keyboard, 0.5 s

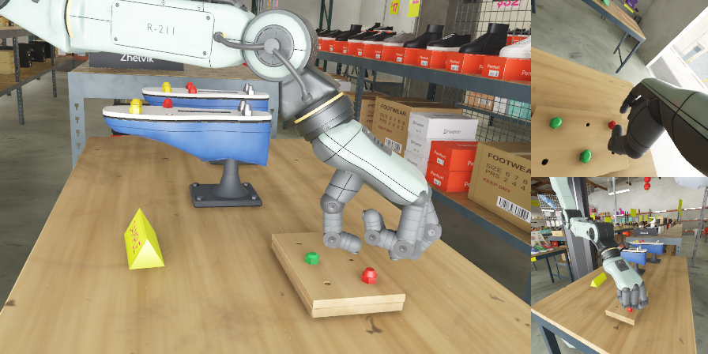R 141 245 514, 0 100 0, 97 0 -25, 16, tips 22 32 129, 23 81 130, 8 52 90, -14 48 79. Base. Camera 297, 2 29 96, 100 -6 0

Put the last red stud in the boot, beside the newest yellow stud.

> a1
